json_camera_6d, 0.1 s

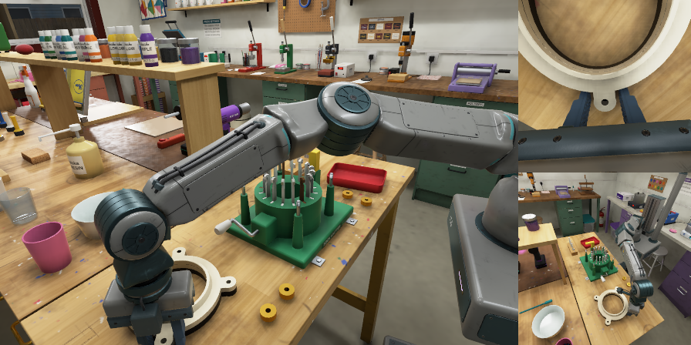R -146 262 469, 5 89 44, 99 -9 9, 38. Camera 1312, -4 -89 -44
{"arm": {"position": [-0.146, 0.262, 0.469], "rotation": [-0.120, -0.437, 0.891, 0.992, -0.094, 0.088], "gripper": 0.038}}

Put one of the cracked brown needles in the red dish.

{"arm": {"position": [-0.146, 0.254, 0.465], "rotation": [-0.120, -0.438, 0.891, 0.992, -0.093, 0.088], "gripper": 0.038}}
